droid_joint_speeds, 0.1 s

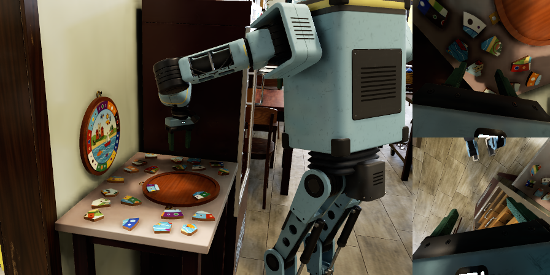R joints 156 9 -138 132 -51 37 -101, 286 -89 330, 0 0 -100, 0 100 0, 110. L joints 71 53 -86 91 71 -70 42, 445 338 80, 0 0 -100, -3 100 0, 65. Torso joints 505. Base. Camera -818 1035 569, 80 -52 -30, -54 -84 4

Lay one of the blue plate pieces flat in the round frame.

[-0.01, 0.01, -0.01, -0.01, 0.00, 0.00, -0.01, 0.00, -0.05, -0.25, 0.00, -0.37, -0.01, 0.07, -0.11, 0.35, 0.000, 0.000, 0.000, 0.00]
